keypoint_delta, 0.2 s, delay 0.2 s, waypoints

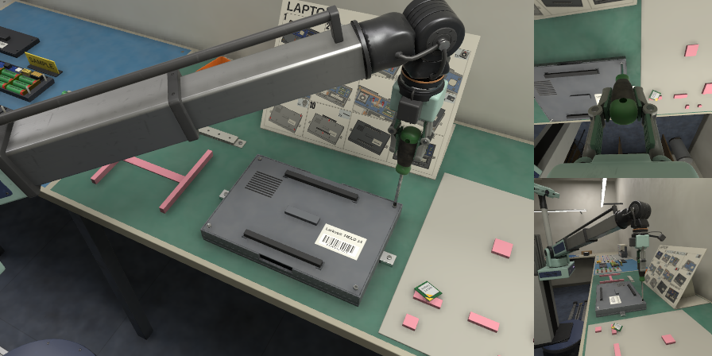R 207 620 625, 0 100 0, 86 -1 -52, 31. Base. Camera 820, -4 74 67, 100 6 0

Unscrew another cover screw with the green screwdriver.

R502503502503500468498500532 B500499500
